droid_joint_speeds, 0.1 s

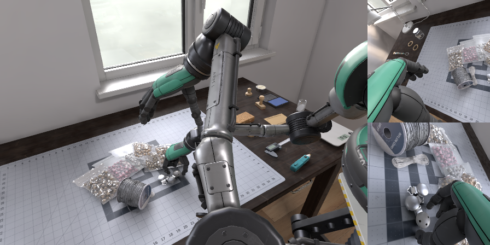R joints 19 28 -20 91 24 -59 10, 541 -229 17, -1 -1 -100, 99 17 -1, 26, tips 15 19 124, 16 75 125, 6 44 74, -10 40 66, -22 39 59. L joints 86 12 -61 100 46 -109 69, 482 -46 386, 0 0 -100, -100 0 0, 96, tips 15 12 123, 21 -106 124, 4 -106 125, -13 -107 122, -28 -104 102. Torso joints 287. Camera 340 384 679, 22 -80 -56, -97 -26 -1

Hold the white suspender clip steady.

[0.00, -0.01, -0.01, -0.07, 0.01, 0.05, -0.02, 0.73, 0.000, 0.000, 0.000, 0.000, 0.000, 0.000, 0.000, 0.000, 0.000, 0.000, 0.000, 0.000, 0.000, 0.000, 0.000, 0.00, -0.01, -0.01, -0.04, 0.00, 0.02, -0.02, 0.00, 0.000, 0.000, 0.000, 0.000, 0.000, 0.000, 0.000, 0.000, 0.000, 0.000, 0.000, 0.000, 0.000, 0.000, 0.000, 0.000]
